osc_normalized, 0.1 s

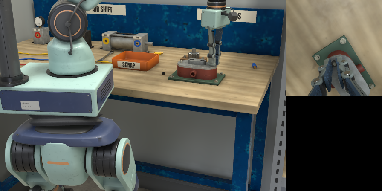R 364 -415 78, 0 0 -100, -83 55 0, 12. Camera -1048 -367 487, 92 14 -36, 14 -99 -2

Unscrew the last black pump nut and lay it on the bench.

[0.002, -0.003, 0.000, -0.001, -0.003, 0.344, 1.00]
